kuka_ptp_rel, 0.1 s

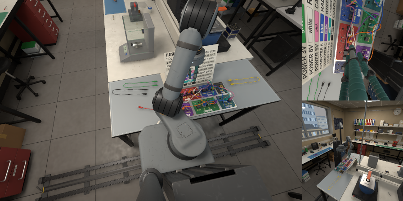R joints -19 54 27 111 -36 51 1, 450 -208 1078, -14 -23 -96, -52 -81 26, 27. Torso joints 892. Base. Camera 2 159 1706, 46 -8 -89, -17 -98 0

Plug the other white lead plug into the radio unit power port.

PTP_REL {A1 2.76, A2 0.82, A3 -2.30, A4 3.64, A5 7.10, A6 -1.98, A7 -11.19}
